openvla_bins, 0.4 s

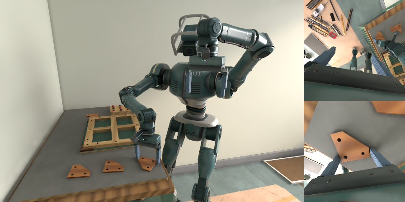R -19 264 902, 1 96 28, -91 -11 40, 92. L 187 -35 694, 1 96 28, -85 -14 52, 110. Base. Camera 529, -1 -96 -28

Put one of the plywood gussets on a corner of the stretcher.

128 124 127 128 128 128 175 128 128 128 128 128 128 255 128 128 128
